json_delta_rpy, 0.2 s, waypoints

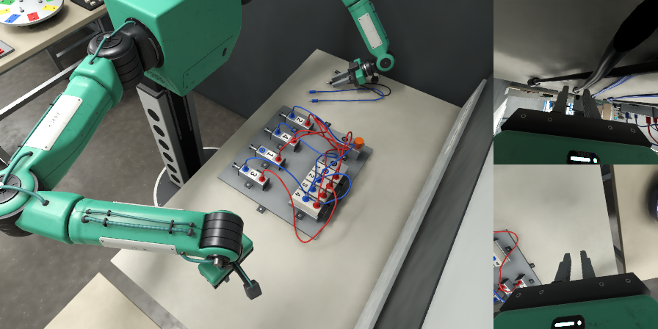R 566 -440 214, 1 1 -100, -12 -99 -1, 20. L 379 500 15, -70 -44 -56, 53 -85 0, 28. Base. Camera 731 -589 956, -35 45 -82, 80 60 -1

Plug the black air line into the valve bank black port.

{"right": {"position": {"x": 0.5, "y": 0.1, "z": -0.1}}, "left": {"position": {"x": 0.3, "y": -0.4, "z": -1.7}, "rotation": {"roll": 0.1, "pitch": -0.2, "yaw": 0.0}, "grip": 0.02}, "base": {"forward": 0.0, "left": 0.1, "turn_left": 0.0}}
